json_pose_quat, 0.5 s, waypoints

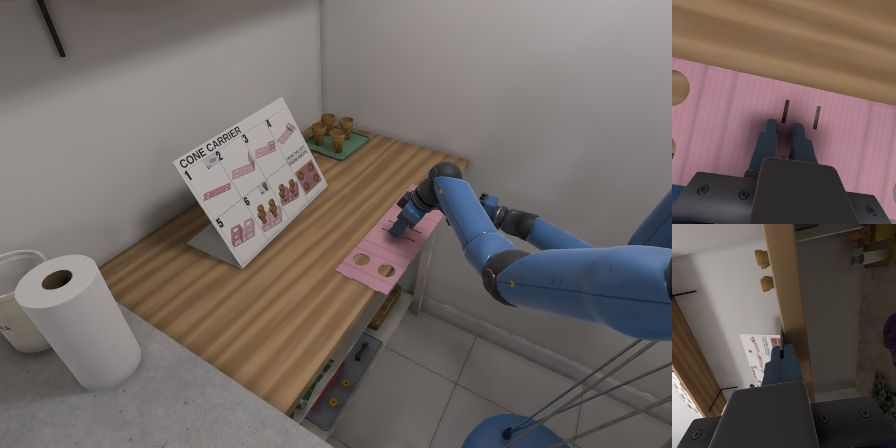R 570 -372 863, 99 13 0, 0 0 -100, 2. L 615 -135 880, 45 8 -89, 17 -99 0, 20. Base. Camera 193 610 1591, 50 -58 -64, -76 -65 0
{"right": {"position": [0.570, -0.372, 0.863], "rotation": [0.533, -0.532, 0.464, -0.467], "gripper": 0.002}, "left": {"position": [0.615, -0.135, 0.880], "rotation": [0.020, -0.969, -0.080, -0.232], "gripper": 0.020}, "base": [0.000, 0.000, 0.000]}

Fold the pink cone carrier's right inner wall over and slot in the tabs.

{"right": {"position": [0.571, -0.371, 0.869], "rotation": [0.500, -0.562, 0.428, -0.500], "gripper": 0.000}, "left": {"position": [0.616, -0.136, 0.876], "rotation": [0.019, -0.969, -0.080, -0.231]}}
